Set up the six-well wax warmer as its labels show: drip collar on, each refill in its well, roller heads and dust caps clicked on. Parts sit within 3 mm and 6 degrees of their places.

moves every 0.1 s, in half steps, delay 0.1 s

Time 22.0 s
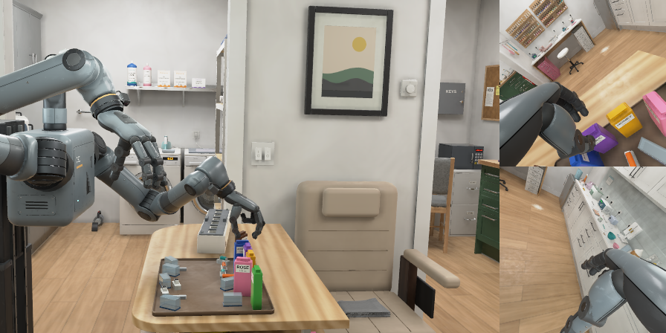C508 R448543511500600500586501449096t517487622i529606623m506607625r482607621e344524507 L505605636504600499401504491034t516478623i526428624m506428625r487460567e424596694

L510520454
L504512480
L501504496
hold
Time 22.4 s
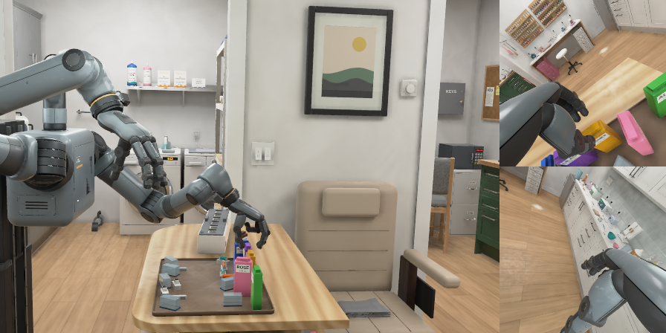C508 R448543511500600500586501449096t517487622i529606623m506607625r482607621e344524507 L507608627504600499401504490034t516478623i526428624m506428625r487460567e426596689

hold
hold
hold
L499500502
hold
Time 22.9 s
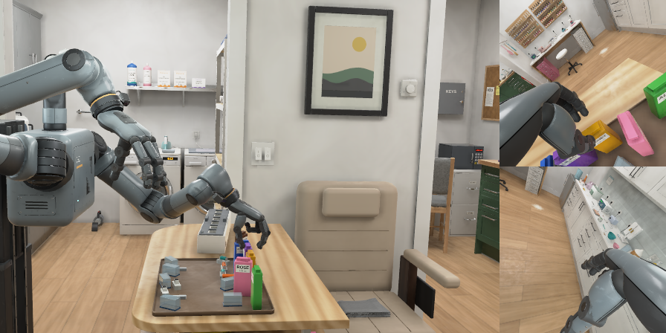C508 R448543511500600500586501449096t517487622i529606623m506607625r482607621e344524507 L507608627505600499401504490034t516478623i526428624m506428625r487460567e426596690

hold
hold
L499516502
L499532502
L499538502
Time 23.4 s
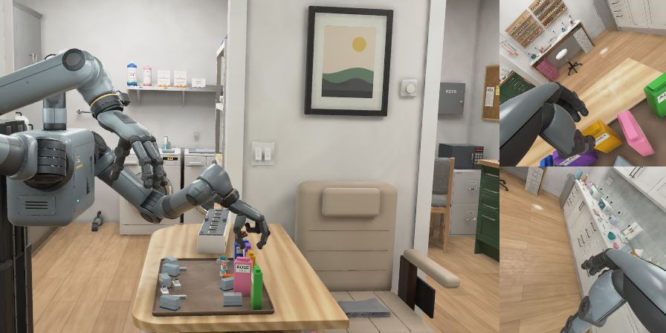C508 R448543511500600500586501449096t517487622i529606623m506607625r482607621e344524507 L507610628504600499401504490034t516478623i526428624m506428625r487460567e424597690

L500532500e493506508
L500520500
hold
hold
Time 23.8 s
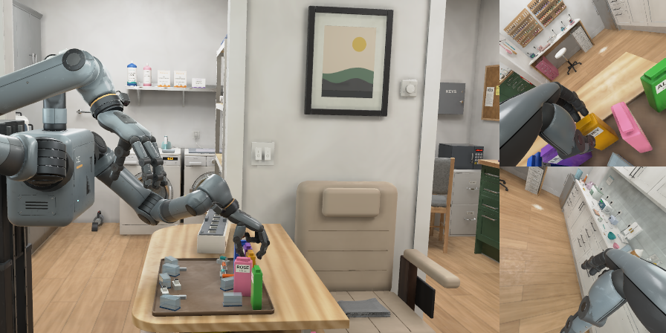C508 R448543511500600500586501449096t517487622i529606623m506607625r482607621e344525507 L507616628505600499401504490034t516478623i526428624m506428625r487460567e424598691

hold
L499502502t500496500i500504500m500505500
hold
L500500500t500496500m500505500
Lt500497500i500504500m500505500
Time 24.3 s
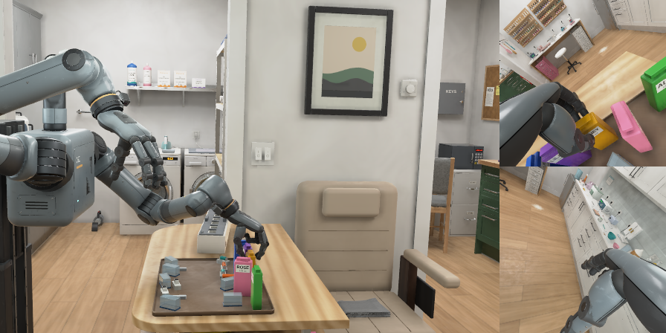C508 R448543511500600500586501449096t517487622i529606623m506607625r482607621e344525507 L507616628505600499401504490026t517475623i526431624m506432625r487460567e423598691

Lt500497500m500505500
Lt500497501i500504501m500505500
Lt500502500i500504500m500500499
L498496499i500505500
